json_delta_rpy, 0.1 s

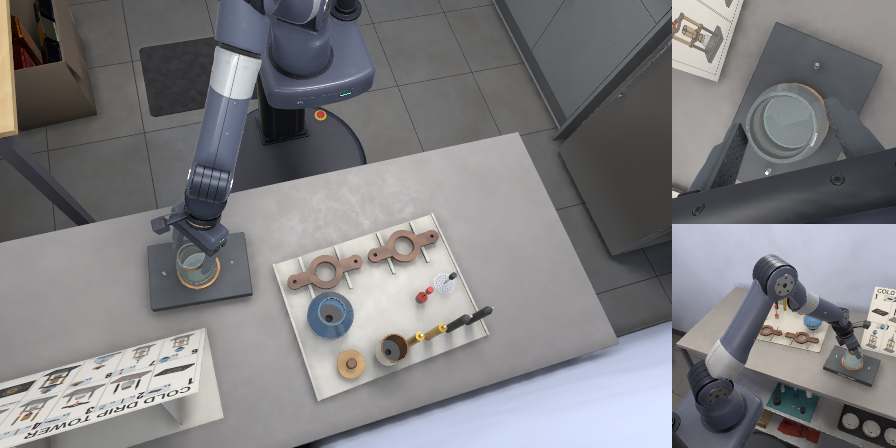R 517 -357 120, 25 -35 -90, -82 -57 0, 72. Base. Camera 878 -243 1103, -33 19 -92, 28 95 9

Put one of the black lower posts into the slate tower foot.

{"arm": {"position": {"x": 0.1, "y": 0.0, "z": 8.9}}}
